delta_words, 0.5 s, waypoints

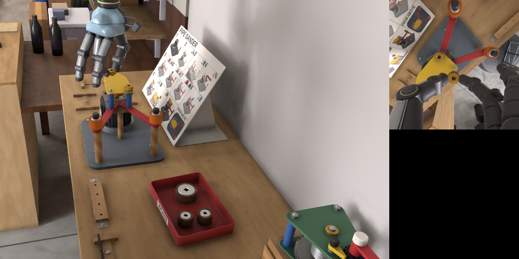R -207 475 1127, 0 100 0, -50 0 -86, 19, tips 0 -24 175, 30 94 176, 0 19 178, -30 94 176. Camera 1572, 4 51 86, 100 -7 0

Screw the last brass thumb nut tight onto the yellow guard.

R left 3 down 15 away 2 ccw 3 close 14t500507498i500500500m500488495r500499501
